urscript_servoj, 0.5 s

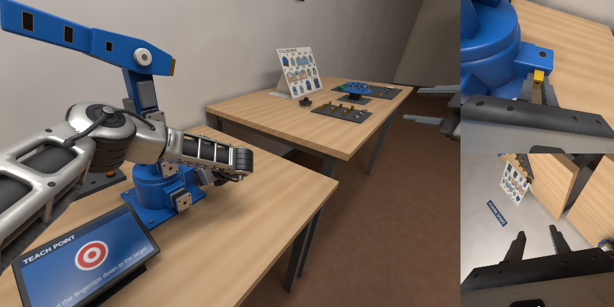R joints 67 55 -45 93 74 -39 -61, 640 -253 304, 86 45 -22, -38 29 -88, 48. L joints 95 15 -124 68 -122 86 -57, 615 253 50, 40 70 -58, 87 -50 0, 17. Torso joints 234. Base. Head 15 30. Camera 127 23 432, 84 22 -50, 26 -97 0
servoj([1.1749, 0.9596, -0.7912, 1.6161, 1.2872, -0.6754, -1.0727]) # right
rq_move(144) # right
servoj([1.6580, 0.2563, -2.1712, 1.1843, -2.1356, 1.5053, -1.0013]) # left
rq_move(216) # left
set_torso([0.234])
set_base([0.000, 0.000, 0.0000])
set_head([0.2620, 0.5238])

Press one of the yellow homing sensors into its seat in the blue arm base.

servoj([1.1727, 0.9638, -0.7897, 1.6176, 1.2918, -0.6741, -1.0761]) # right
servoj([1.6580, 0.2501, -2.1701, 1.1885, -2.1355, 1.5161, -0.9888]) # left
rq_move(237) # left
